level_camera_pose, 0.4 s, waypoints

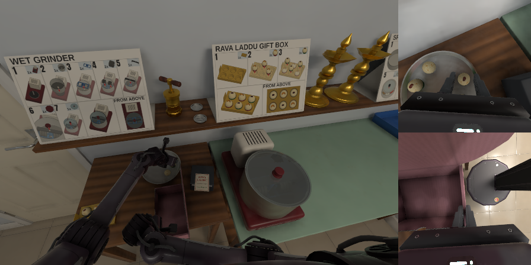R -138 728 118, 20 98 4, 19 0 -98, 5. L -153 737 493, 19 86 48, 93 0 -37, 43. Base. Head -9 46. Camera 1601, 0 72 69, 100 0 0
R466682280520598504519500402005 L462684373519586548593500463043 B500500500 E500500

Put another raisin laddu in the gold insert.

R466682280520598504519500402000 L462692373519586548593500463050
